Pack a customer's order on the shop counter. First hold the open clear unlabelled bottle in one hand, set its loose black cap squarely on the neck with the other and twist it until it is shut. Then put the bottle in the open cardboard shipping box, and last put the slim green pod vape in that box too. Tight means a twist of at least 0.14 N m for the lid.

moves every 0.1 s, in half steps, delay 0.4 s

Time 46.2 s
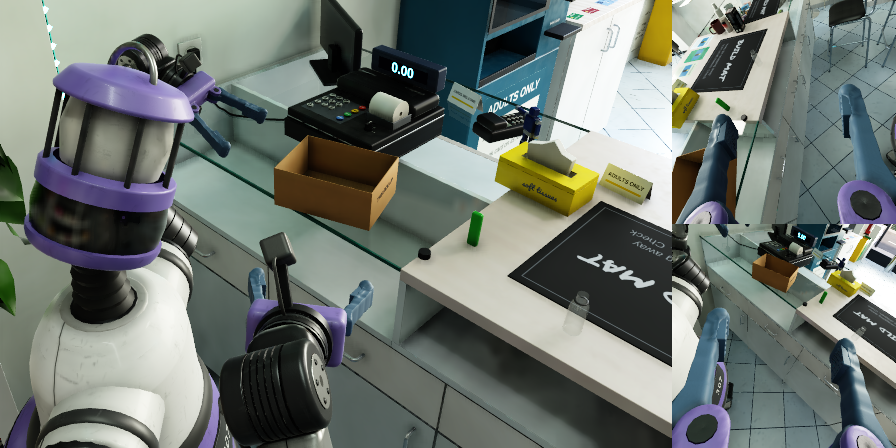C536 R496619385510533594599502489100e512670299 L466635499583542463456509411100e393685535

hold
L516506499
L541514496501500502497
L565522493501500504500
L583530491502498506500
L593534490502498506500
L596534491502498506496e537466524
L598534491502498508500e547462530
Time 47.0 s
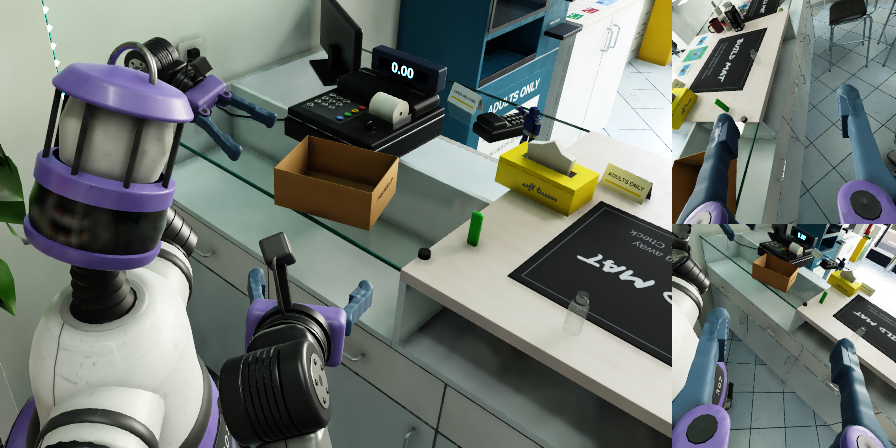C536 R496619385510533594599502489100e512670299 L472637498582543463456509411097e393685535

L598534491501498510497
L598534491501496510500
L598534491502496508496
L598534491502496508500
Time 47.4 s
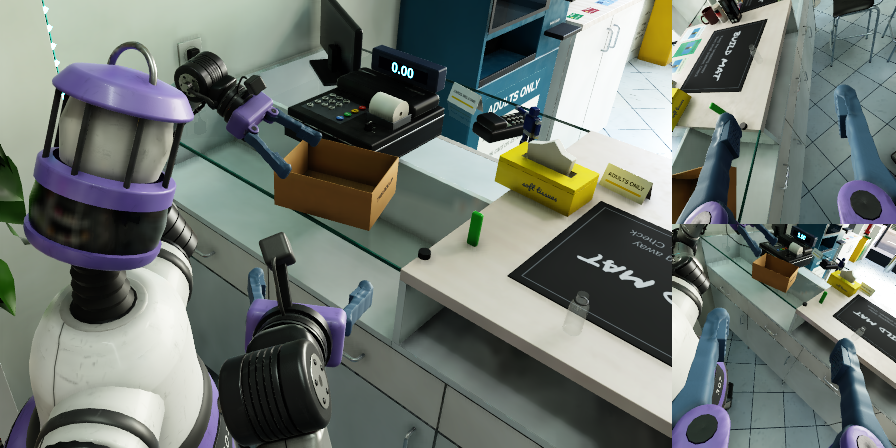C536 R495619385510533594599502489100e512670299 L492644496580548465456508411093e398678539

L598534491503496510497
L598534491503496510500
L598534491503496510497
L598534491504496511500
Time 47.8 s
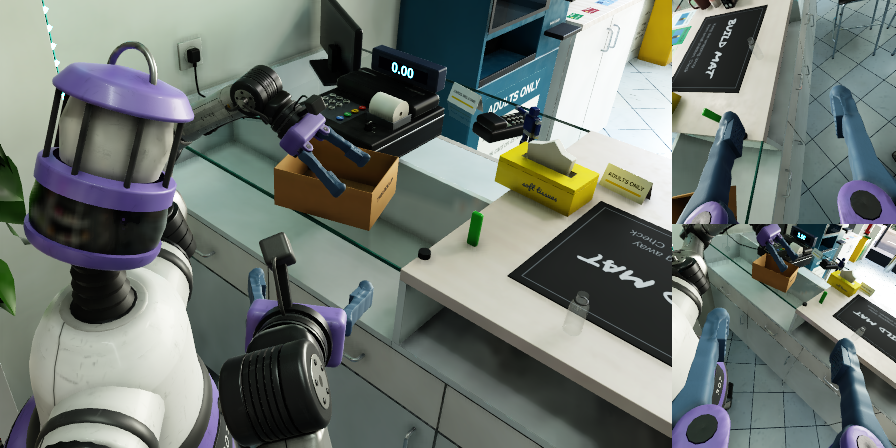C536 R496619385510533594599502489100e512670299 L514652494577555467457506410086e412668545

L598534491504496511497
L598534491501496510500e594492486
L598532493501496510497e590490481
L598532493503496510500e590490474
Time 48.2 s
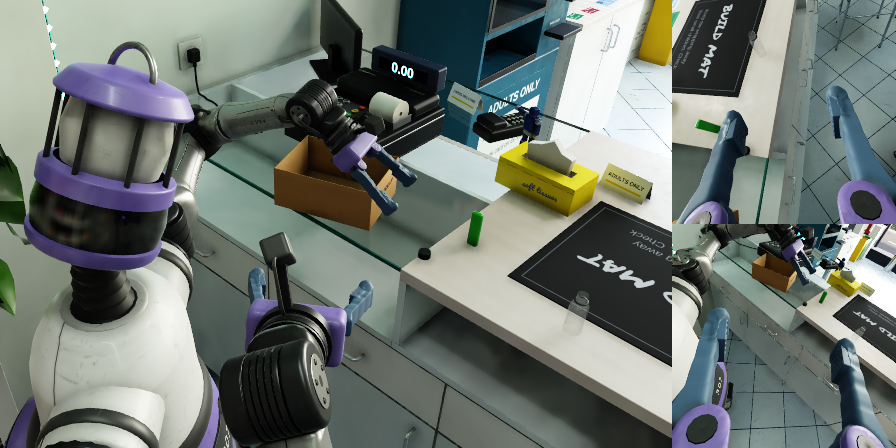C536 R496619385510533594599502489100e512670299 L535660491572562469458504409080e433662548

L600532490503496510497
L600532490503496510500
L598534491502496508500
L598536491502496508500
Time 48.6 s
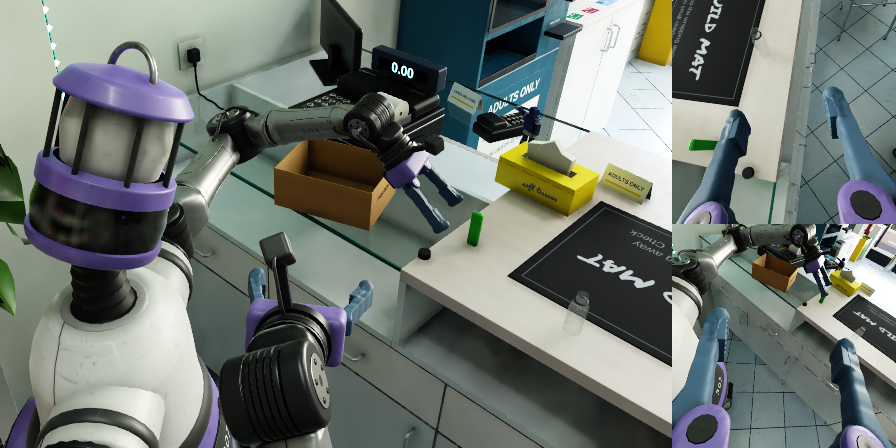C536 R496619385510533594599502489100e512670299 L557668489567569472460502409074e454660545

L598536491502498508495
L595540490504498505500
L590548487504496505500
L583554485502496506500
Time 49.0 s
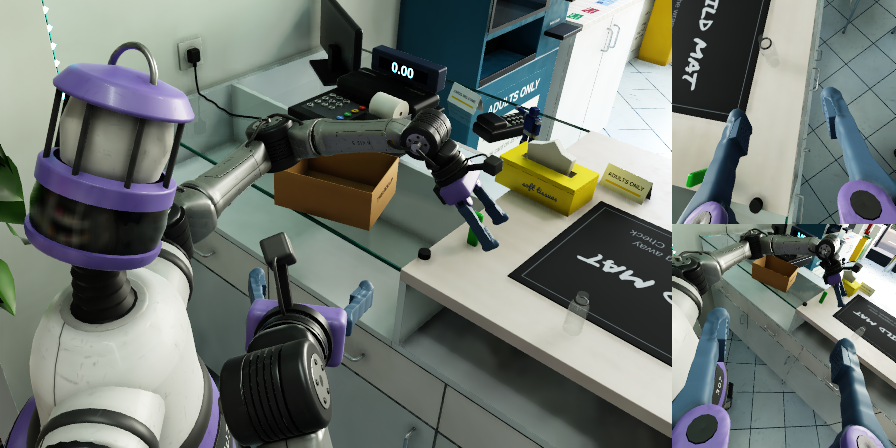C536 R496619385510533594599502489100e512670299 L579675487562574475461501408071e474659537

L574558483
L559556486501498502500
L543546489500498500497
L525530492
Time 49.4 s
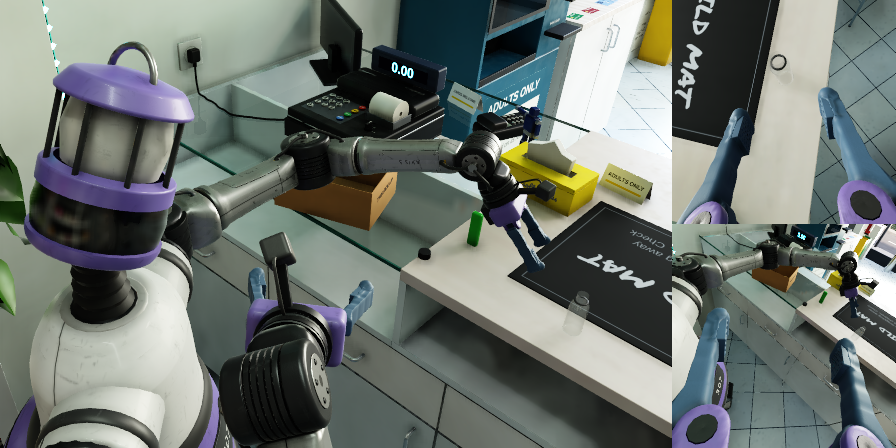C536 R496619385510533594599502489100e512670299 L599685484558578477463500407066e491661524

hold
L502500499
hold
hold
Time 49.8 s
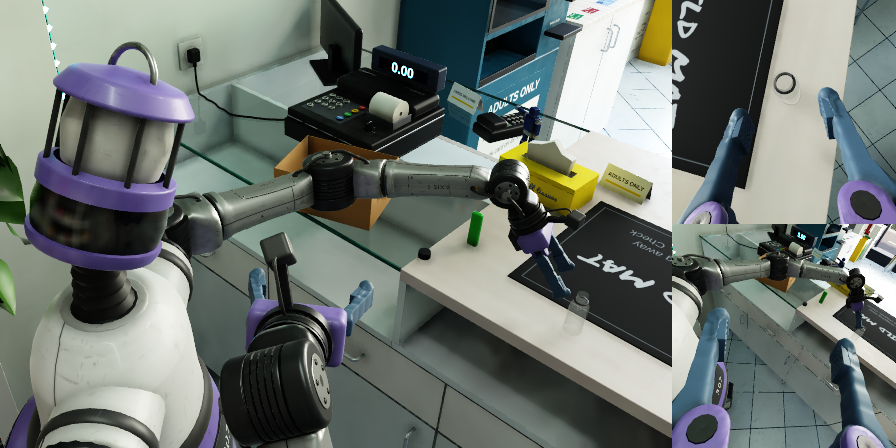C536 R496619385510533594599502489100e512670299 L610697481557579477463500407063e501664512

hold
L511516495500500500497
L522532489500500500492
L529540485
L529538485
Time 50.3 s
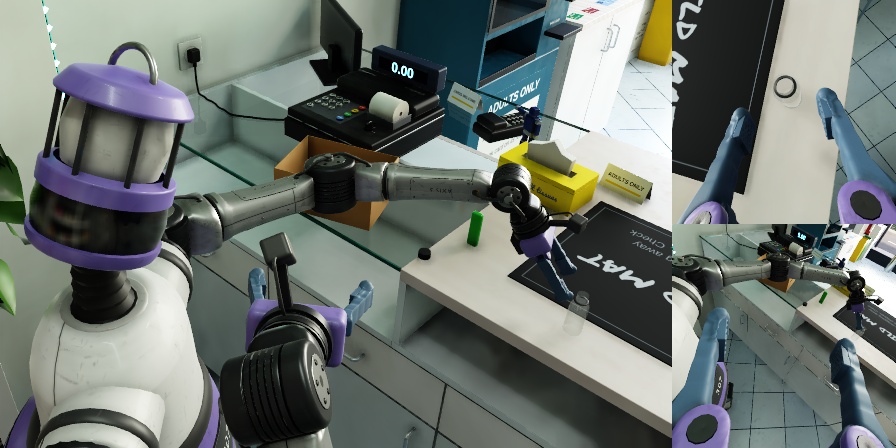C536 R496619385510533594599502489100e512670299 L611697481557579478464500407063e502665511

L521530487
L514522491
L507512496
hold
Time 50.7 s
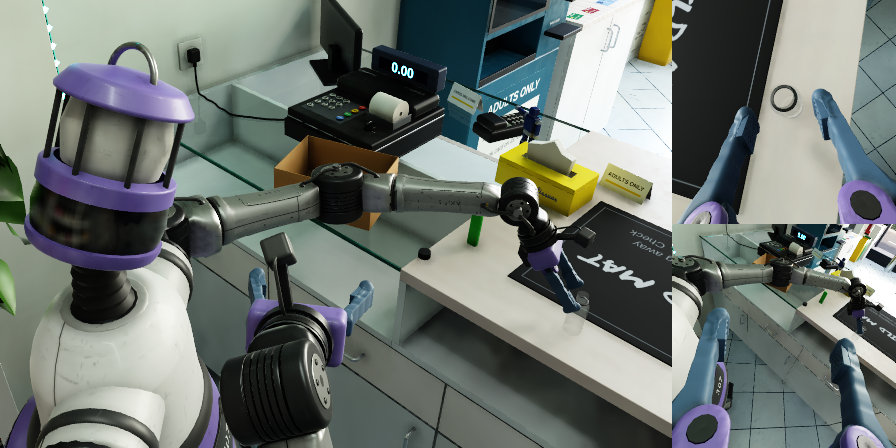C536 R496619385510533594599502489100e512670299 L616704478557579478464500407055e505667506

hold
L501498502500498500475
hold
L500500500500500500500
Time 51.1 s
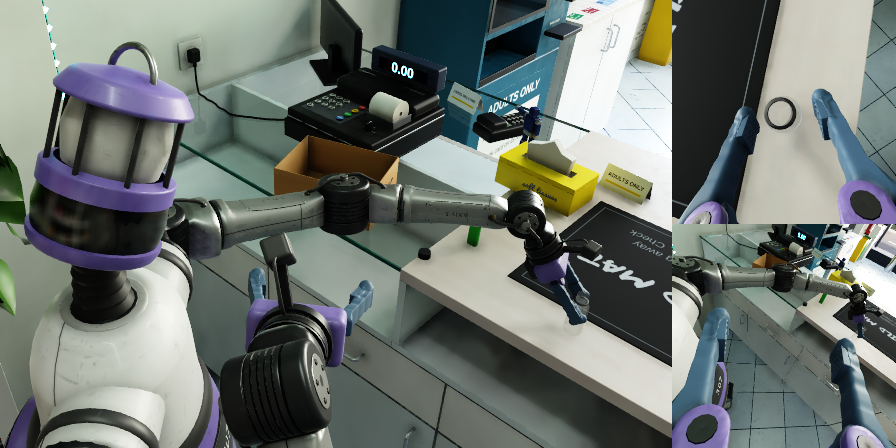C536 R496619385510533594599502489100e512670299 L619708477557579478464500407055e508669500

hold
hold
hold
R511516515 L488480502500500500496
R525532534500502500500 L471460507
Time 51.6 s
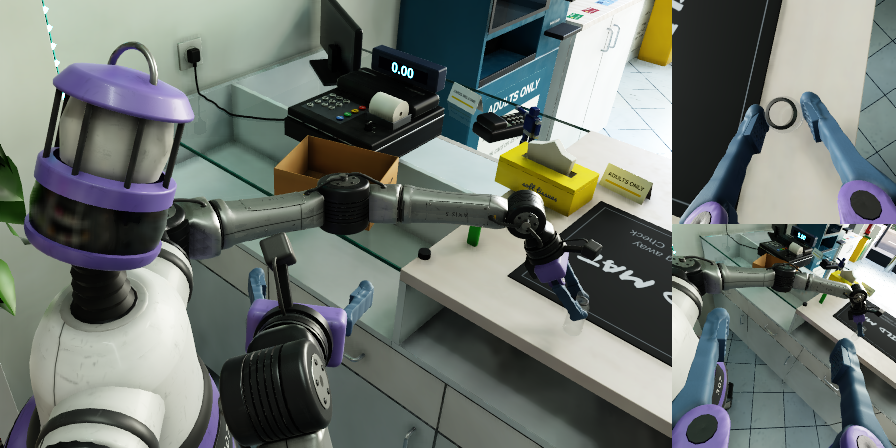C536 R496619385510533594599502489100e512670299 L619708477557579478464500407034e508669500

R535546552500504500500 L442456516500498500500
R542554562500506500495 L415470522500494500500e438480597
R548562567500506500500 L399488525498492501500
R551566570499508498493 L395504526499492502500
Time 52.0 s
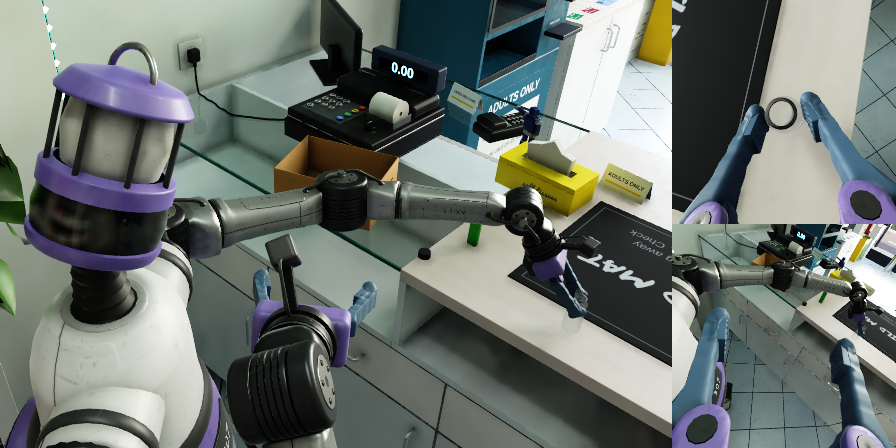C536 R497622388510533594599502489100e512672300 L617705477558579478464500407033e507668502

R553566571501508498500 L395512526499492502500
R554568573502510499496 L394514524499492502500
R554568573500510500500 L398514523501494502500
R553566571499510498497 L410514521501496502500
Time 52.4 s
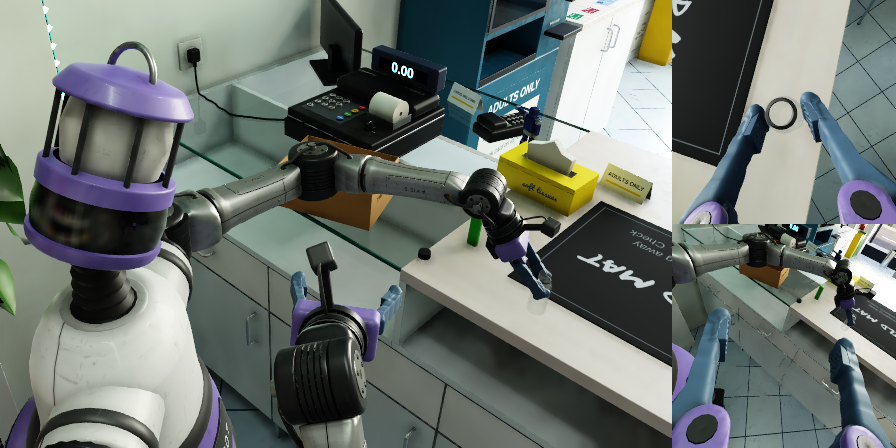C536 R507634401514533593599502485093e513680305 L598699482559578481469501405033e494665521

R553568571499512498500 L432510517
R553568571502512499497 L455508512
R555568571502510499500 L478506505
R556568573499510498497 L494502502
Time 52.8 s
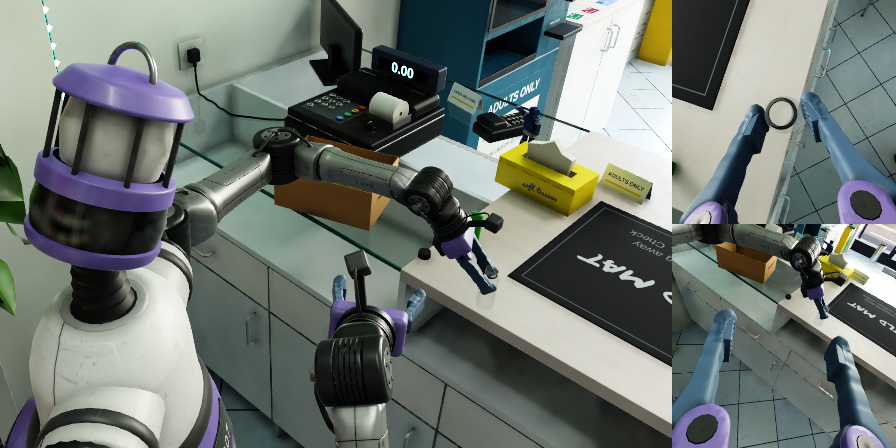C536 R519649418520533592598502478086e513690313 L575702487560578485474501403033e476666536

R556568573500512500500
R553566571502512499497
R553566571501510498500
R556566573501508498497
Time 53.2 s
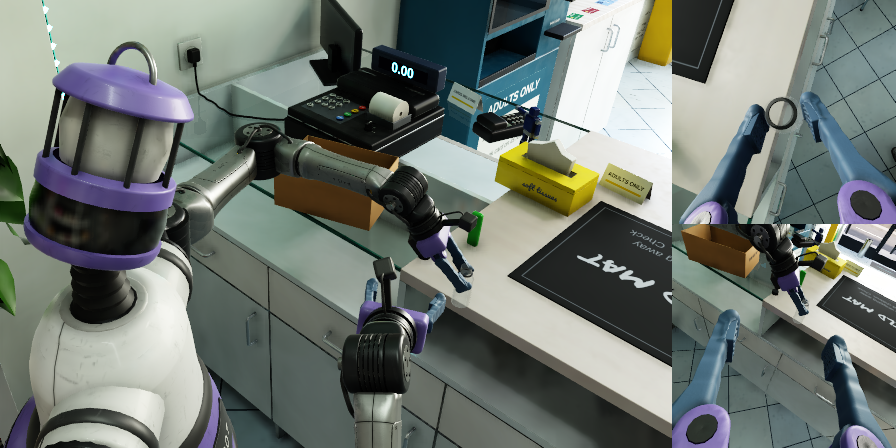C536 R531664434527532591596501471080e512698322 L567703489560579485475500403033e466666541

R556568573502508499500
R554568573500510500500
R552568574500508500500
R548566575502506499497
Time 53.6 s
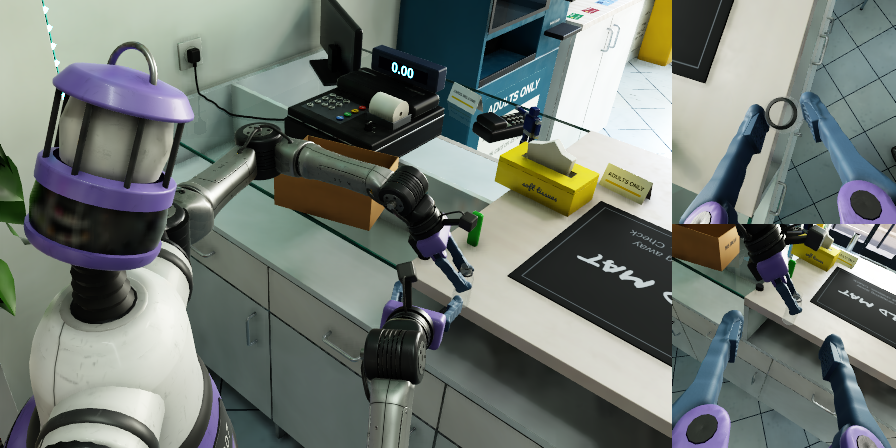C536 R543679450534532589593500464074e510704333 L567703489560579485475500403033e466666541

R545558570
R538552564
R528540550500502500500
R519528536
